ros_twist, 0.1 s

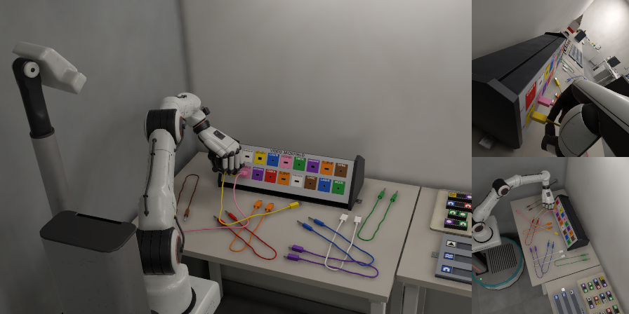R 702 91 77, -9 0 -100, -3 -100 1, 0, tips 24 54 155, 26 76 158, 9 61 105, -14 57 94, -30 56 85. Base. Camera -919 -698 1178, 79 36 -50, 38 -92 -7

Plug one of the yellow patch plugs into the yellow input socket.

twist: {linear: {x: 0.028, y: 0.008, z: -0.011}, angular: {x: 0.00, y: 0.00, z: 0.00}}
gripper: {position: 0.000}
thumb: {thumb_x: 0.017, thumb_y: 0.109, thumb_z: -0.060}
index: {index_x: 0.020, index_y: -0.098, index_z: -0.069}
middle: {middle_x: 0.000, middle_y: -0.004, middle_z: -0.025}
ring: {ring_x: 0.000, ring_y: 0.000, ring_z: -0.015}
little: {little_x: 0.004, little_y: 0.000, little_z: -0.016}
cmd_vel: {linear: {x: 0.000, y: 0.000}, angular: {z: 0.00}}
